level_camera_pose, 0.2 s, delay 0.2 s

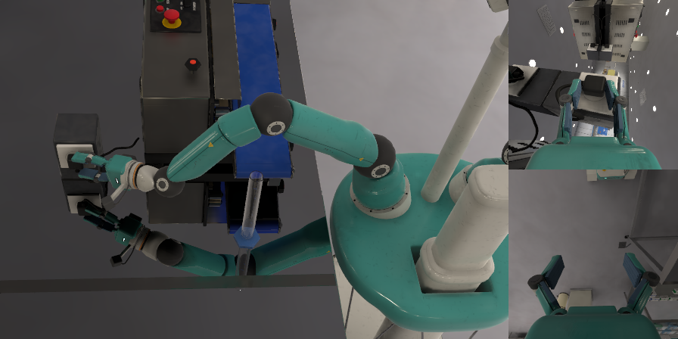R 769 1081 1519, 0 100 0, -100 0 -7, 96. L -294 1278 984, -92 24 32, -21 -97 11, 41. Camera 1380, 7 78 62, 100 -9 0
R692770630500600500400500493096 L426819496408524532479403511041

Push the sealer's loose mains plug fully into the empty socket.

L437813492408524531478403511075
